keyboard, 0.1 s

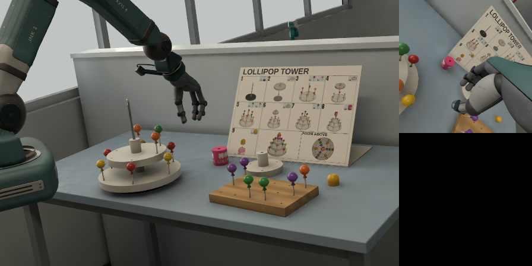R -79 397 1676, -3 99 -10, 65 10 75, 34, tips 15 22 124, 22 71 125, 4 71 125. Base. Camera 598, -3 26 97, 99 13 0

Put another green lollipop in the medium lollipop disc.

> d16 f7 s21 i1 e3
